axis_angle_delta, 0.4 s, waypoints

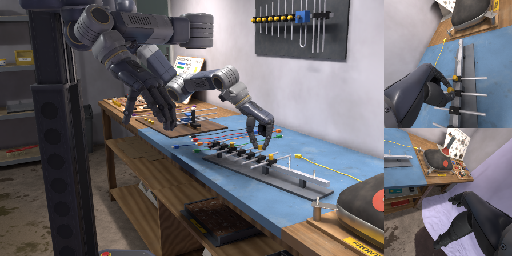R 291 -461 263, 0 0 -100, 94 -34 0, 96, tips 15 -12 123, 21 106 124, 4 106 125, -13 107 122, -28 104 102. L 565 -109 99, 1 0 -100, -95 31 -1, 2, tips 16 -34 124, 16 -58 126, 6 -45 62, -10 -43 56, -22 -42 51. Base. Camera 464 -1270 452, -9 97 -24, 100 9 -4

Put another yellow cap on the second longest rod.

right position: 0.0 0.1 0.0; rotation: -0.97 -0.24 0.05 0.1
left position: 0.1 0.1 -0.2; rotation: -0.89 -0.39 0.23 0.3; gripper: 0.0; thumb: 0.1 -1.2 -0.4; index: 0.2 1.1 -0.4; middle: 0.0 0.0 0.0; ring: 0.0 0.1 0.0; little: 0.1 0.0 0.0
base: 0.0 0.0 0.0
